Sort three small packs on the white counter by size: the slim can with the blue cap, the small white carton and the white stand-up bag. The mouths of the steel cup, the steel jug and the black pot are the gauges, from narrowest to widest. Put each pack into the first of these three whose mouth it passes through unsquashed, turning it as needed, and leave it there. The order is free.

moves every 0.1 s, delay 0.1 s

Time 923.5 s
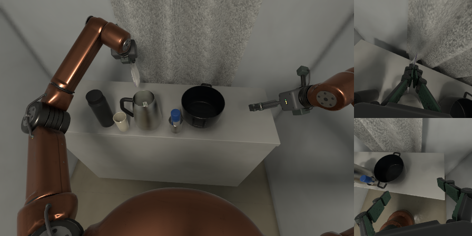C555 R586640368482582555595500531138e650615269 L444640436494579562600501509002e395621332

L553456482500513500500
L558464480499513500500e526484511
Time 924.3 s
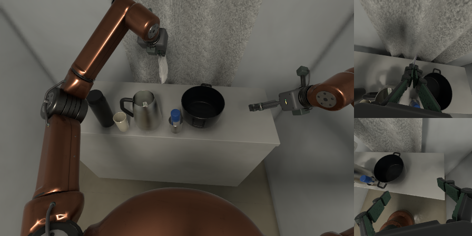C555 R586640368482582555595500531138e650615269 L483623423511579560598500481002e411612338

L567513477500512500500
L566519477500512500500
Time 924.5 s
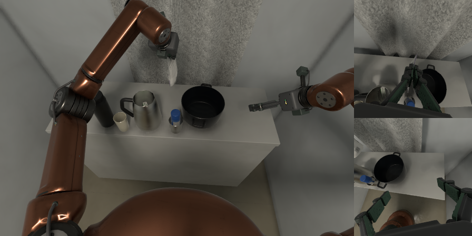C555 R586640368482582555595500531138e650615269 L494624419516579560597501474002e417613340

L563523477500512499500
L561528478500513499500
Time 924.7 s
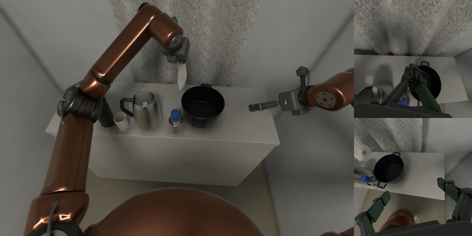C555 R586640368482582555595500531138e650615269 L505627416519579558595501468002e422614341

L558530480500512499500
L551529482500511500500e526520501
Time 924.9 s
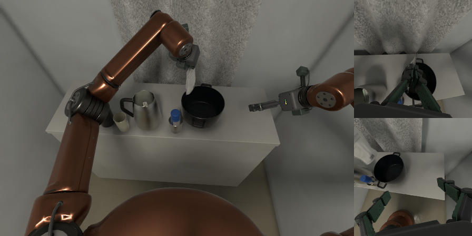C555 R586640368482582555595500531138e650615269 L515632412524579557592500461002e426616342

L543526485500509500500
L531522488500507500500
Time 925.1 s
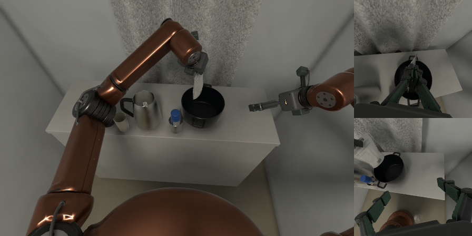C555 R586640368482582555595500531138e650615269 L523637410527579555590501456002e431619342

L521517492500506499500
L510511495
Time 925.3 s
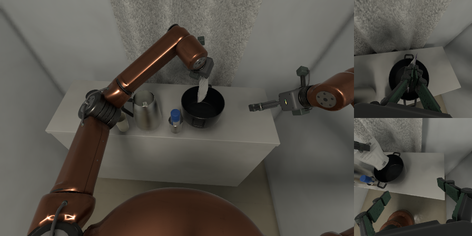C555 R585640368482582555595500531138e650615269 L529640408529579554588501452002e434622342

hold
L501501499
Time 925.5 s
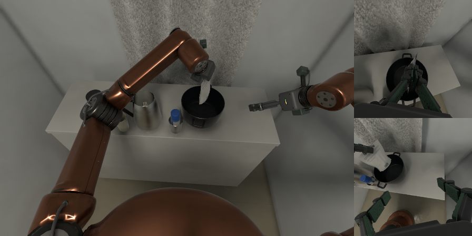C555 R586640368482582555595500531138e650615269 L530642407531579554587500450002e435624342

hold
hold
L500510499
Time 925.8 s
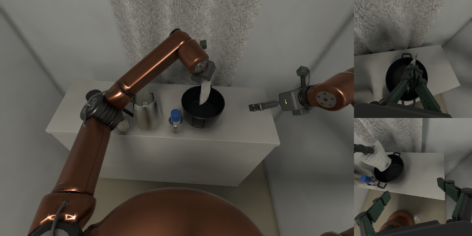C555 R586640368482582555595500531138e650615269 L531643407531579553587500450002e435624342

L500522499
L500535498
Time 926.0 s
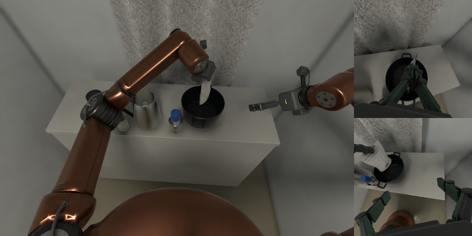C555 R586640368482582555595500531138e650615269 L531643407531579553587500450002e435624342

L500540499501500499500
L499542499
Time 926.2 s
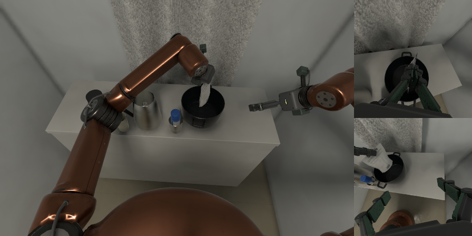C555 R586640368482582555595500531138e650615269 L531648407531579553587500450002e435627341

L499543499
L499544499500500500500
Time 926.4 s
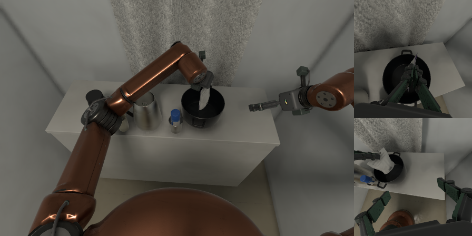C555 R586640368482582555595500531138e650615269 L531655407531578554587500450002e433631340

L500543500
L500541500
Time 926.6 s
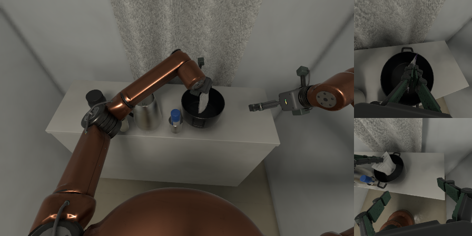C555 R586640368482582555595500531138e650615269 L531662407532578554587500450002e432635340

L499535500
L499528499
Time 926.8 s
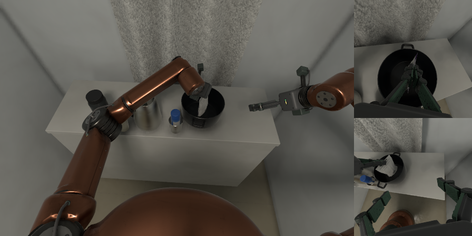C555 R586640368482582555595500531138e650615269 L531669407531578554587500450002e432639339

L499520499
hold
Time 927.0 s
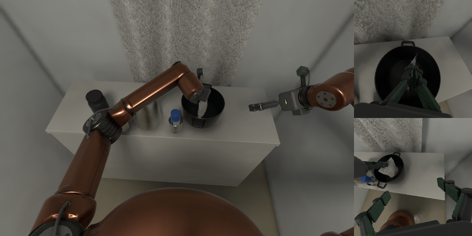C555 R586640368482582555595500531138e650615269 L531675407531578554587500450002e431642338

L500504500500500500536
hold
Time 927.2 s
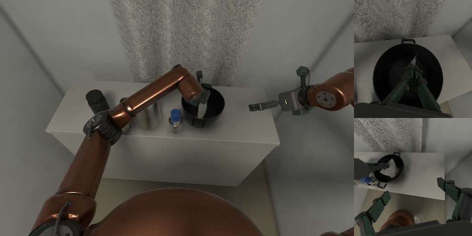C555 R586640368482582555595500531138e650615269 L531677407531578554587500450002e431643337

L499500499
hold
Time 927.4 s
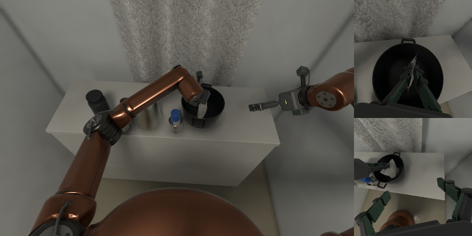C555 R586640368482582555595500531138e650615269 L531677407531578554587500450011e431643337

hold
hold
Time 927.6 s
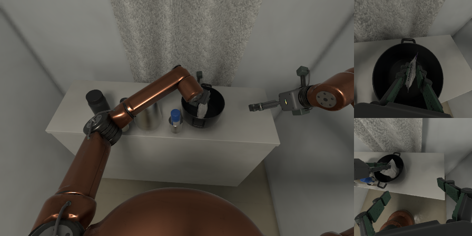C555 R586640368482582555595500531138e650615269 L531677407531578554587500450028e431643337

hold
hold
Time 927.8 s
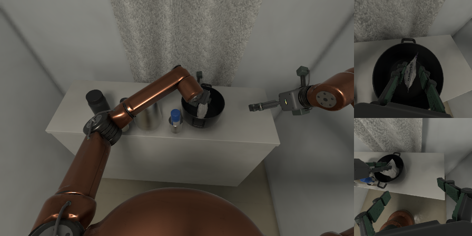C555 R586640368482582555595500531138e650615269 L531678407531578554587500450042e431643337

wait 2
L495488492
L490476484e489495501
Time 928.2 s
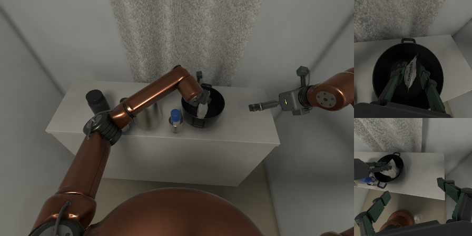C555 R586640368482582555595500531138e650615269 L531678407531578554587500450042e431643337

L484462473
L479457464500500500540
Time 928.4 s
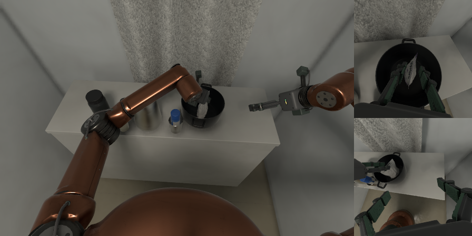C555 R585640368482582555595500531138e650615269 L529673404531578554587500450042e429642337

L475459457500500500540
L472464452500500500540
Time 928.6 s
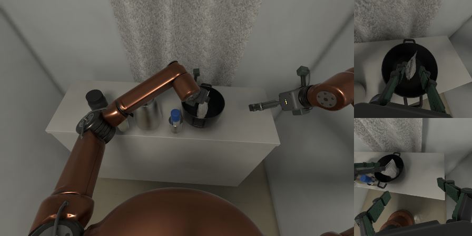C555 R586640368482582555595500531138e650615269 L526666398532578554587500450046e426641338

L471472449499500501540
L470478450499500501540
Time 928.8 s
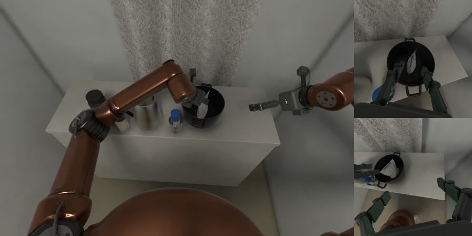C555 R586640368482582555595500531138e650615269 L521660390532577555587500450062e421639337

L473483455499500501540
L478488463499500501540
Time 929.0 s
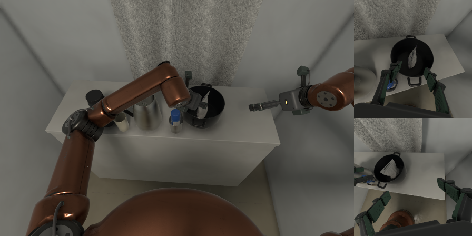C555 R586640368482582555595500531138e650615269 L516657382532578555587500450079e416637337

L486493475499500501540
L493497487499500500540
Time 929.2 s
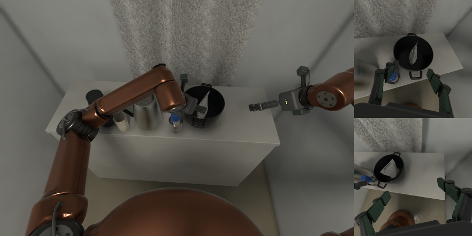C555 R586640368482582555595500531138e650615269 L513655376532578555587500450097e412637336

L497499495499499500537
L499500499
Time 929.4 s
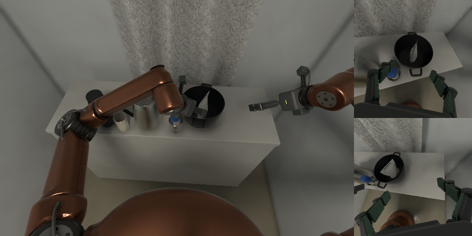C555 R586640368482582555595500531138e650615269 L512654374531578554587500450115e411636336

hold
hold
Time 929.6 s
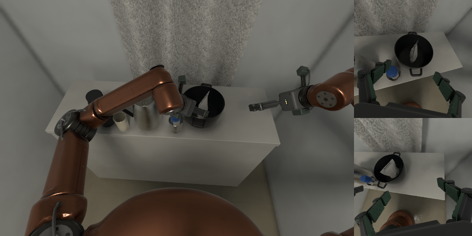C555 R586640368482582555595500531138e650615269 L512654374531578554587499451132e411636335

hold
hold
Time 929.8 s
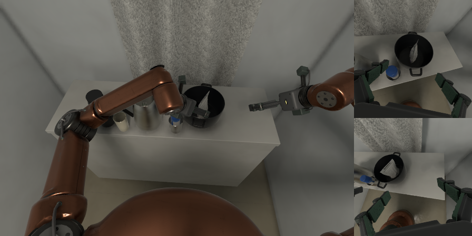C555 R586640368482582555595500531138e650615269 L512654374531578554587499451138e411636336

hold
hold
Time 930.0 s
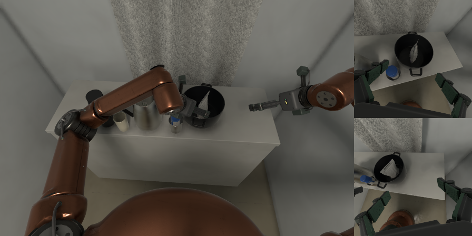C555 R586640368482582555595500531138e650615269 L512654374531578554587500451138e411636335

hold
hold
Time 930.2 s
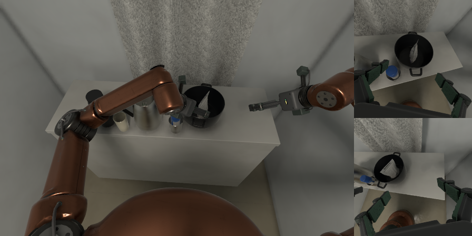C555 R586640368482582555595500531138e650615269 L512654374531578554587500451138e411636336

hold
hold
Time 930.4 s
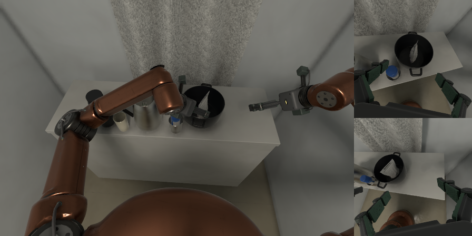C555 R586640368482582555595500531138e650615269 L512654374531578554587500451138e411636335

done
